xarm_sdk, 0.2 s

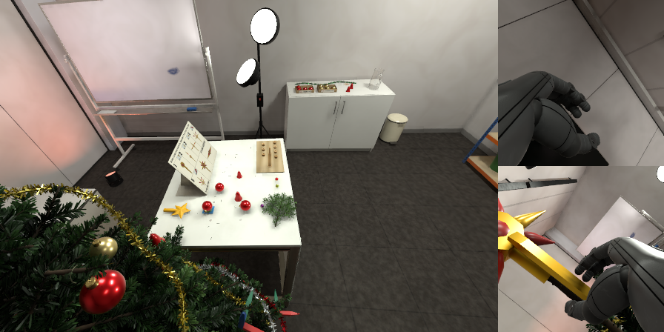R 444 -623 1842, 63 -76 16, -77 -62 12, 34, tips 9 19 104, 18 66 105, 3 65 106, -9 33 91, -21 42 88. L 502 255 1440, 85 -31 42, -10 -89 -45, 28, tips 13 -19 104, 20 -59 105, 5 -60 105, -8 -34 55, -18 -33 50. Base. Camera 161 -280 1916, -45 -60 -66, -76 65 -7
right.set_servo_cartesian([443.6, -623.5, 1842.0, 37.5, -78.6, 92.0])
right.set_gripper_position(355)
right.move_thumb(9.5, 19.0, 103.9)
right.move_index(18.0, 65.6, 105.3)
right.move_middle(3.5, 65.0, 105.8)
right.move_ring(-8.7, 33.3, 91.2)
right.move_little(-20.6, 42.1, 88.4)
left.set_servo_cartesian([501.8, 255.0, 1439.7, -46.8, -51.8, -146.3])
left.set_gripper_position(297)
left.move_thumb(12.8, -18.8, 104.1)
left.move_index(20.2, -59.2, 105.5)
left.move_middle(4.9, -60.0, 104.9)
left.move_ring(-8.3, -34.3, 55.1)
left.move_little(-18.2, -32.8, 50.4)
base.move(0.0, 0.0, 0.0)

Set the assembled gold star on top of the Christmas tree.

right.set_servo_cartesian([434.2, -612.8, 1842.9, 37.7, -78.6, 93.4])
right.set_gripper_position(354)
right.move_thumb(9.3, 18.9, 103.9)
right.move_index(17.8, 66.3, 106.1)
right.move_middle(3.0, 64.7, 105.8)
right.move_ring(-8.3, 34.2, 91.1)
right.move_little(-20.8, 42.9, 88.6)
left.set_servo_cartesian([501.9, 254.9, 1439.7, -47.0, -51.8, -146.2])
left.move_thumb(13.0, -18.8, 104.1)
left.move_index(20.3, -59.1, 105.4)
left.move_ring(-8.3, -34.3, 55.2)
left.move_little(-17.9, -32.9, 50.5)
